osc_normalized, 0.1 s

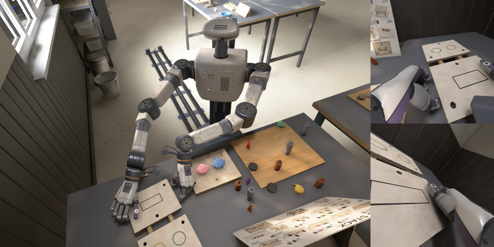R 878 -277 -11, 41 -1 -91, 91 -2 41, 0, tips 64 96 80, 23 80 105, 5 84 111, -14 79 106, -32 68 91. L 768 -105 17, 36 -39 -85, -75 -67 -1, 28, tips 15 -17 124, 15 -76 125, 6 -43 74, -10 -40 66, -21 -39 60. Base. Camera 1165 98 878, -67 -21 -71, -22 97 -8

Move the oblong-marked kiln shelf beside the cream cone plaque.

[-0.020, 0.016, -0.004, 0.000, 0.000, 0.000, 1.00, 0.000, 0.000, 0.000, 0.000, 0.000, 0.000, 0.000, 0.000, 0.000, 0.000, 0.000, 0.000, 0.000, 0.000, 0.000, 0.011, -0.013, 0.001, 0.000, 0.000, 0.000, 0.41, 0.000, 0.000, 0.000, 0.000, 0.000, 0.000, 0.000, 0.000, 0.000, 0.000, 0.000, 0.000, 0.000, 0.000, 0.000, 0.000, 0.000, 0.000]
